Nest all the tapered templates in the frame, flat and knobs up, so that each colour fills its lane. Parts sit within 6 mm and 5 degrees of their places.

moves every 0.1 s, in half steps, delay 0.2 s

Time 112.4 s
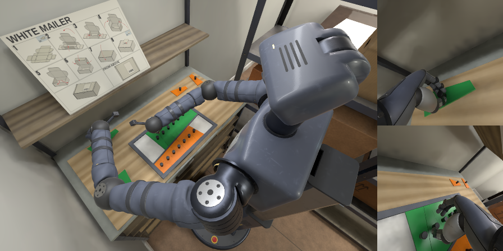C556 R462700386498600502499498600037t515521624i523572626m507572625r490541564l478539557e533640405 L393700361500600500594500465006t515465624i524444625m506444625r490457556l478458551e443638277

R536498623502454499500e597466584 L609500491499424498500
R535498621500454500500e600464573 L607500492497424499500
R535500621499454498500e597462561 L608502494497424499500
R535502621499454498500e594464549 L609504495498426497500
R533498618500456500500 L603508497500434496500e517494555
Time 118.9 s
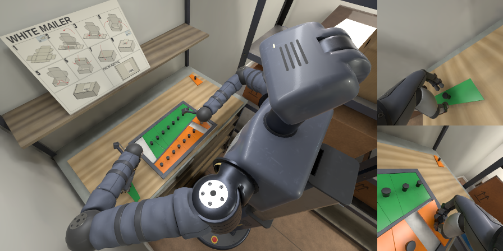C556 R523706398500600500525500597006t515534624i524554625m506557625r490543556l478542551e575644425 L428707303500600500558500581036t515479624i524428625m506427626r490459566l479461559e439626253

R499518498502500503500 L500522500t500497500i500505500m500506500
R498516497502500503500 L502516499t500497500i500505500m500506500
R496510493 L502510499t500497500i500505500m500506500
R488504484 L500504500t500496500i500505500m500506500
R481502476 Lt500496500i500505500m500506500
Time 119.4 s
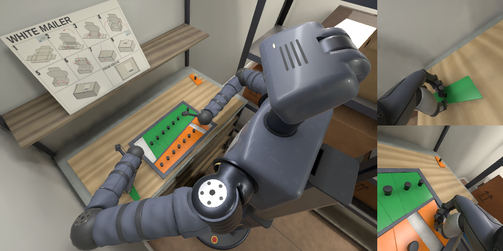C556 R522711398496600503523498597006t515534624i524554625m506557625r490543556l478542551e574646424 L428713303501600500558500581021t515473624i524436625m506437626r490459566l479461559e440628254

R480500475 Lt500496500i500505500
R485500479 Lt500496501i500504500
R491502489 Lt500496500
R498504497e490498499 Lt500499499m500501499
R500502500 Lt501494498i499504498m500504498r500500499l500500499
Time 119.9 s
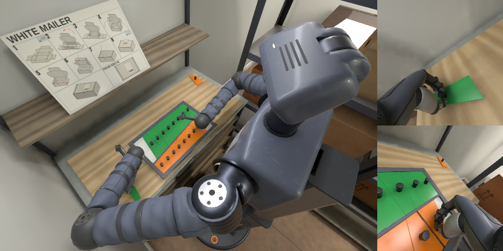C556 R518711392496600503523498597006t515534624i524554625m506557625r490543556l478542551e569649421 L428713303501600500558500581010t515468625i524442626m506444626r490459566l479461559e440628254

Lt501489496i499507497m500506497r500500497l500500497
Lt501486496i499507497m500507497l501500497
Lm500505498r500500497
Rt501510497i499494497m500496498 L500496500i498507498m499505498r500500497l501499498
Rt500503499i499498499m500499499 L500484500t501492498i499505499m499504499l500500498
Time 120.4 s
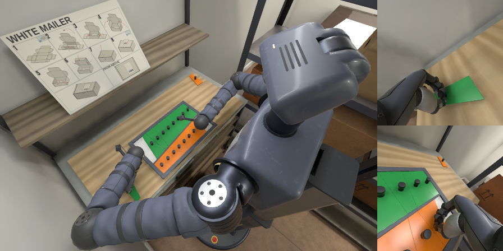C556 R518712392496600503523498597006t515534624i524554625m506557625r490543556l478542551e568649421 L428713303501600500558500581007t515466624i524444625m506446625r490459563l479460557e440628254

R500498500t500499500i500501500m500501500 L500468500r500500497l500500498
Rt500498500i500502500m500502500 L501448502i499506498l500500498e493470492
R500496500t500497500i500503500m500503500 L504438507t501491497r500499497l500499498
R500488500t500496500i500504500m500504500 L509452527t501490497l500499498
R500474500t500489500i500515500m500512500r500500503l500498504e486474511 L516472554t501489497i498507498m500504498l500499498
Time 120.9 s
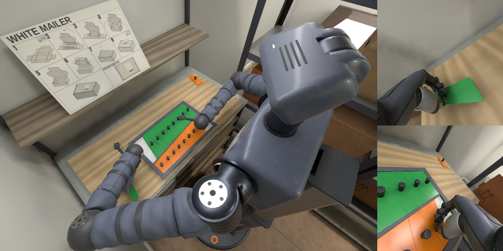C556 R518711392496600503523498597010t514532624i524556625m506559625r490543556l478542551e568648421 L428705304500600500558500581006t515466624i524444626m506446625r490460559l479460554e439623252

R501456502i501514500m500512500r500499504l500499503e471446522 L523488586t502488496i498507497r499499498
R499448510i500511500r500498507l501498506e473436525 L530498608l500499499
R500458535499498498500m500503501e500442528 L534500619t501489497r499499499
R500476563499494498500i499501500r499501503l500500503e532450530 L537500620
R500490593499490498500t501500500r500500502l500500502e557450533 L536504616501500502500t501488496i498508497r500499500
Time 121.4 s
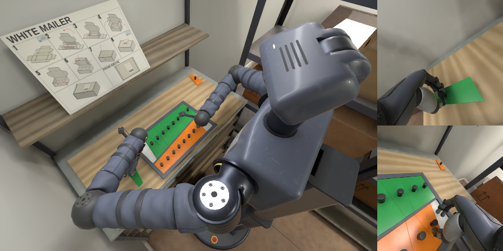C556 R517702394496600503523498597036t514521624i524572625m506572625r490541562l478540556e565636427 L434700324501600500558500581006t515466624i524443625m506446625r490458556l478458551e439626275

R499496619499488498500r500500502l500500502e571448532 L535512605
R497498632499488498500e572450527 L524522576
R496500633499488498500r500499501 L513528546
R494500631502488499500r500499501 L504526519
R496498630502488499500 L499516503
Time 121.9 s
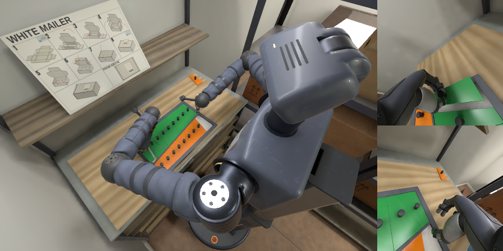C556 R517700424497600502514499599036t515521624i523573625m506572626r490541565l478539559e582623434 L443703351500600500558500582006t515466624i524443625m506446625r490457556l478458551e447631298

R497498632500488500500 L501508497
R496498633500488500500e523482503
R496500633500488500500e507482503 L500500500
R496500633499488498500
R496500633499488498500
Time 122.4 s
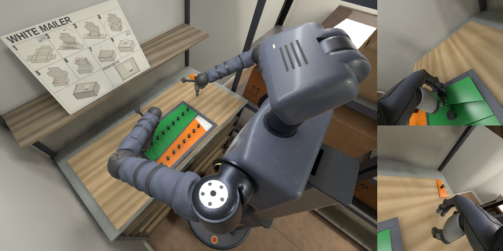C556 R517699460499600501502499600036t515521624i523573625m506572626r490540566l478539559e591617435 L443706352500600500558500581006t515466624i524443625m506446625r490457556l478458551e448633299

R493500630500488500500
R494508622500488500500
R496514610502490499500
R497526576502492499500
R497534541
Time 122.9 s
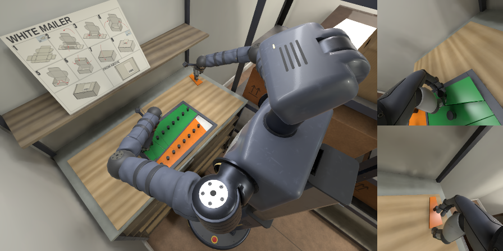C556 R516700496500600499491501600036t515521624i523573625m506572626r490540566l478539559e582620435 L443706352500600500558500581006t515466624i524443625m506446625r490457556l478458551e448633299

R498530515e470516492
R497520502
R499510498
hold
hold
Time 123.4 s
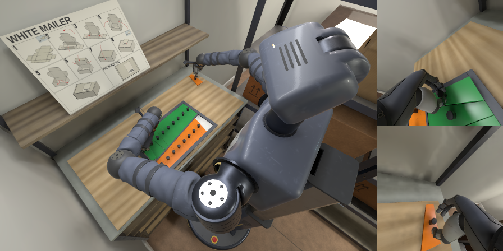C556 R516707505500600500488500599036t515521624i523573625m506572626r490540566l478539559e575624433 L443706352500600500558500581006t515466624i524443625m506446625r490457556l478458551e448633299

R499500498
hold
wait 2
R499498498
hold
hold
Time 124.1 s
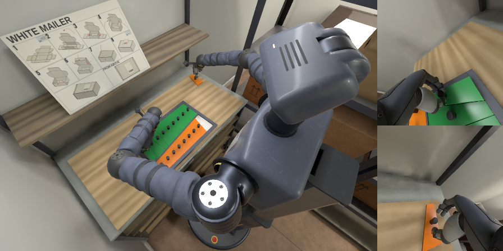C556 R516707504500600500488500599036t515521624i523573625m506572626r490540566l478539559e575624433 L443706352500600500558500581006t515466624i524443625m506446625r490457556l478458551e448633299

R499500498
hold
R500506500t500504500i500495500m500494500 L501500497499498498500
R500518500 L501504495495496496500
R500524500i500495500m500494500 L501508495494494494500
R500524500t500503501i500495500m500494500 L501510497495496496500
